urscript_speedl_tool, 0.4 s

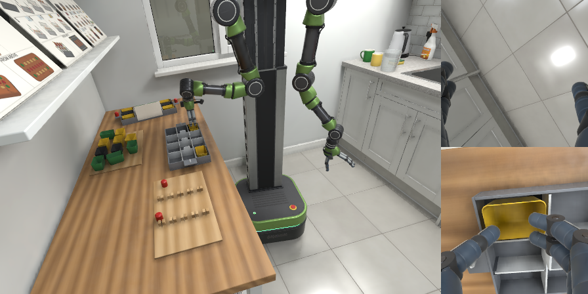R -225 603 1272, 0 100 0, 24 0 -97, 32, tips 0 -25 145, 12 24 147, -12 24 147. L 624 943 1180, 44 87 -24, -75 50 43, 126, tips 0 75 145, 12 -74 147, -12 -74 147. Base. Camera 1539, -5 53 85, 100 10 0

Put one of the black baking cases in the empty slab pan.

speedl(in_tool([-0.112, 0.013, -0.061, 0.00, 0.00, -0.21]), a=5) # right
rq_move(191) # right
set_thumb([0.000, 0.000, 0.000]) # right
set_index([0.000, 0.000, 0.000]) # right
set_middle([0.000, 0.000, 0.000]) # right
speedl(in_tool([0.000, 0.000, 0.000, 0.00, 0.00, 0.00]), a=5) # left
rq_move(0) # left
set_thumb([0.000, 0.000, 0.000]) # left
set_index([0.000, 0.000, 0.000]) # left
set_middle([0.000, 0.000, 0.000]) # left
set_base([0.000, 0.000, 0.000])
